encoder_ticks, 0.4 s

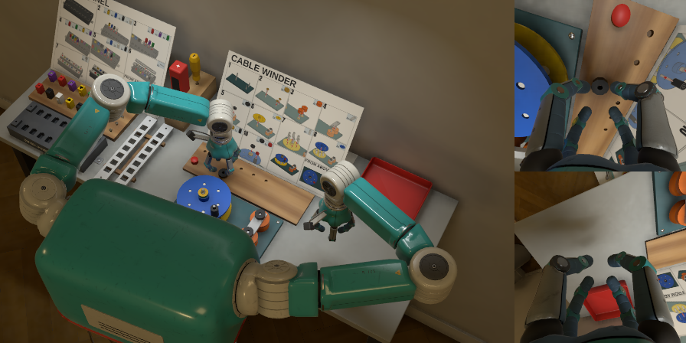R joints 60 84 -52 133 96 -89 46, 332 -319 185, 0 -1 -100, 95 30 -1, 30, tips 0 -22 123, 22 0 123, 0 22 123, -22 0 123. L joints 91 24 -96 76 -82 68 120, 486 47 65, -1 0 -100, 61 79 -1, 40, tips 0 26 123, 26 0 123, 0 -26 123, -26 0 123. Torso joints 447. Base. Camera -544 -460 1675, 53 21 -82, 37 -93 1
2736,3007,1454,3563,3135,1030,2570,30,0,-22,123,22,0,123,0,22,123,-22,0,123,3082,2326,960,2918,1112,2826,3416,40,0,26,123,26,0,123,0,-26,123,-26,0,123,447,0,0,2048

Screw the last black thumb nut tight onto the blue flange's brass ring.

2736,3007,1454,3563,3135,1031,2570,30,0,-22,123,22,0,123,0,22,123,-22,0,123,3050,2305,943,2894,1089,2798,3415,28,0,20,124,21,0,123,0,-22,123,-23,0,124,447,0,0,2048
